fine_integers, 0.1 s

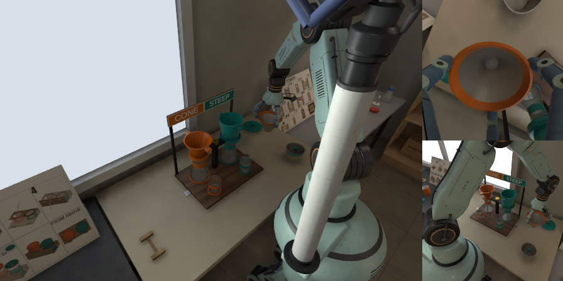R 409 -264 190, 0 -1 -100, -12 99 -1, 113, tips 0 -69 146, 54 30 146, -54 31 146. Base. Camera -140 573 841, 59 -50 -64, -65 -76 0
40914,-26369,18952,-1917,31313,-121,11250,0,-6870,14645,5399,3040,14637,-5401,3063,14634,0,0,0

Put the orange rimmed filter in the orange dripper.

40461,-21640,23207,-1352,31394,25,9799,0,-6498,14694,4843,2759,14676,-4868,2801,14670,-6,-15,-1
